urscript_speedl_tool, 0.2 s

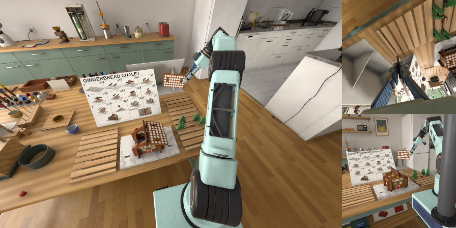R 96 382 681, -54 84 -1, 7 3 -100, 7. Base. Camera 1387, 0 72 70, 100 0 0

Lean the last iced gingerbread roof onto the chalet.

speedl(in_tool([-0.094, 0.095, -0.018, -0.10, -0.23, 0.59]), a=5)
rq_move(254)
set_base([0.000, 0.000, 0.00])
